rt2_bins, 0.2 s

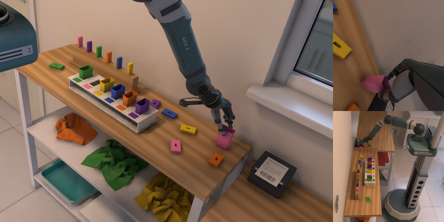R 657 -362 86, 4 -52 -85, 100 8 0, 22, tips 15 21 125, 15 72 126, 7 44 72. Camera -194 -680 737, 67 46 -58, 64 -75 15

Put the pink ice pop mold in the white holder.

0 128 127 137 140 122 114 174 128 121 128 128 135 128 127 128 129
